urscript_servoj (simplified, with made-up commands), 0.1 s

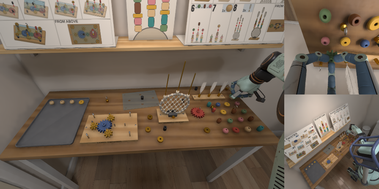R joints 36 32 63 22 60 -108, 590 -337 51, 31 2 -95, 40 91 15, 12, tips 0 -15 132, 12 7 132, -11 6 132. Torso joints 28. Base. Head -3 42. Camera 105 206 518, 74 -4 -67, -5 -100 0
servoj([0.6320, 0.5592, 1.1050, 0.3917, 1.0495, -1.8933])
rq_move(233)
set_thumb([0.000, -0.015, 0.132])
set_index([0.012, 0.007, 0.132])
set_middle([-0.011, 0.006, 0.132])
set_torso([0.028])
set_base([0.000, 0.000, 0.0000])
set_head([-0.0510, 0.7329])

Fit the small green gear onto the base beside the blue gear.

servoj([0.6288, 0.4684, 1.2431, 0.4077, 1.0239, -1.9676])
rq_move(255)
set_thumb([0.000, -0.010, 0.129])
set_index([0.006, 0.003, 0.128])
set_middle([-0.005, 0.002, 0.128])
